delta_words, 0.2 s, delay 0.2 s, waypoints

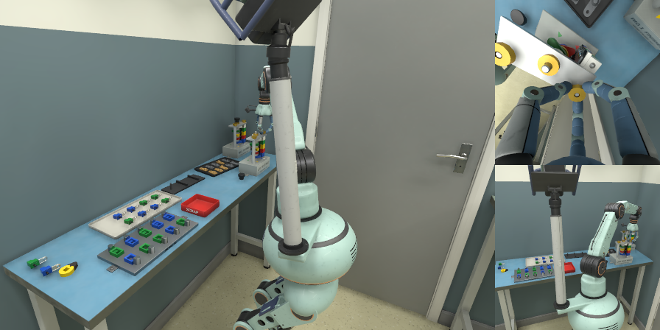R 95 387 1515, 0 100 0, 43 0 90, 21, tips 0 -18 146, 15 8 146, -17 11 145. Base. Camera 597, 1 36 93, 100 -3 0

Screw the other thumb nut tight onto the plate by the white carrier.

R right 3 up 1 near 1 cw 56 close 15t500510495i485494493m510489494 B500499500
